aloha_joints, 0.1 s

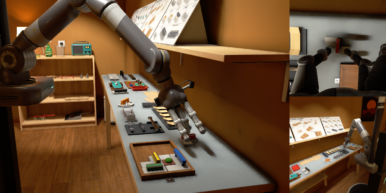R joints 10 45 -14 89 34 36 21, 753 -188 67, 41 6 -91, 14 -99 0, 39, tips 0 -33 176, 30 125 157, 0 30 178, -30 124 157. Torso joints 723. Base. Camera 552 -1150 419, 5 97 -24, 100 -5 1
[0.172, 0.789, -0.242, 1.548, 0.586, 0.625, 0.358, 0.26, 0.000, -0.033, 0.176, 0.030, 0.125, 0.157, 0.000, 0.030, 0.178, -0.030, 0.124, 0.157, 0.723, 0.000, 0.000, 0.000]

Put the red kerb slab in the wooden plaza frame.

[0.172, 0.794, -0.240, 1.545, 0.589, 0.622, 0.359, 0.25, 0.000, -0.030, 0.176, 0.030, 0.125, 0.157, 0.000, 0.028, 0.178, -0.030, 0.124, 0.157, 0.723, 0.000, 0.000, 0.000]
